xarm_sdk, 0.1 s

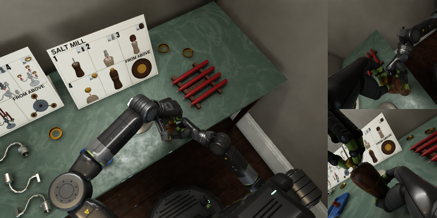R 436 -55 61, 32 88 -34, 94 -34 0, 38, tips 15 20 124, 23 72 125, 7 74 125, -10 43 56, -22 42 51. L 437 -53 177, 0 1 -100, 0 100 1, 17, tips 16 -31 124, 23 -64 126, 6 -62 125, -10 -43 56, -22 -41 51. Base. Camera 170 187 1055, 33 -25 -91, -50 -86 6
right.set_servo_cartesian([436.4, -54.7, 61.4, -180.0, -70.1, 69.9])
right.set_gripper_position(334)
right.move_thumb(15.3, 20.4, 124.3)
right.move_index(23.4, 72.2, 125.3)
right.move_middle(6.5, 73.8, 125.5)
right.move_ring(-10.3, 43.1, 56.1)
right.move_little(-22.2, 42.1, 51.0)
left.set_servo_cartesian([437.0, -53.2, 176.8, 179.6, 0.2, -179.9])
left.set_gripper_position(152)
left.move_thumb(15.5, -30.6, 124.4)
left.move_index(23.2, -63.8, 125.6)
left.move_middle(5.7, -61.8, 124.5)
left.move_ring(-10.0, -43.4, 55.8)
left.move_little(-21.7, -41.5, 51.0)
base.move(0.0, 0.0, 0.0)

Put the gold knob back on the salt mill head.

right.set_servo_cartesian([436.3, -54.3, 61.7, -179.9, -70.3, 69.9])
right.set_gripper_position(205)
right.move_thumb(19.1, 56.1, 112.3)
right.move_index(21.5, 53.3, 119.5)
right.move_middle(5.9, 58.6, 121.0)
right.move_ring(-10.6, 42.5, 55.6)
right.move_little(-21.8, 42.1, 51.1)
left.set_servo_cartesian([438.0, -54.1, 175.9, 179.6, 0.2, -207.4])
left.set_gripper_position(23)
left.move_thumb(17.5, -55.7, 115.3)
left.move_index(21.6, -49.4, 120.8)
left.move_middle(5.5, -52.5, 120.7)
left.move_ring(-10.1, -43.7, 55.4)
left.move_little(-21.3, -41.5, 51.0)
base.move(0.0, 0.1, 0.0)
